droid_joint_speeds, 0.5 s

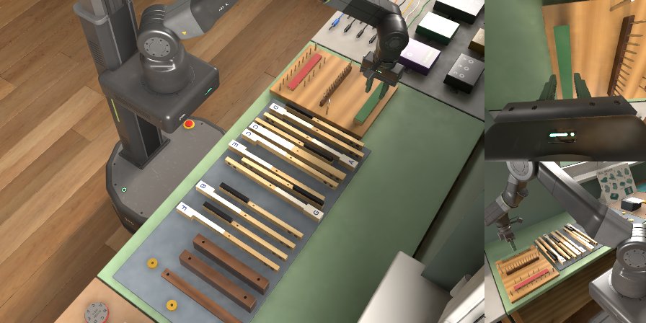R joints -35 57 60 0 62 124, 619 307 83, 0 0 -100, -100 -1 0, 34. Torso joints 405. Base. Camera 918 -766 1258, -33 45 -83, 81 59 -1

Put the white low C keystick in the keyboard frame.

[0.19, -0.23, 0.31, 0.00, -0.08, -0.92, 0.81, 0.000, 0.000, 0.000, 0.000]
